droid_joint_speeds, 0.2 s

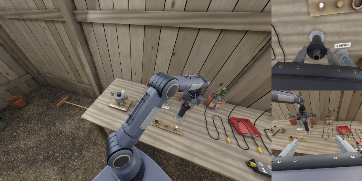R joints 45 -30 -9 125 54 79 71, 299 -285 352, 75 56 -36, 60 -80 1, 110. L joints -22 51 -13 62 -10 73 31, 590 96 148, 0 0 -100, -25 97 0, 55. Torso joints 496. Base. Head 46 43. Camera 30 59 696, 51 53 -68, 72 -70 0

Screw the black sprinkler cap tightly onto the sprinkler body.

[0.00, 0.00, 0.00, 0.00, 0.00, 0.00, 0.00, 0.00, 0.20, 0.00, 0.40, -0.04, -0.32, 0.06, -1.76, 0.59, 0.000, 0.000, 0.000, 0.00, 0.00, 0.00]
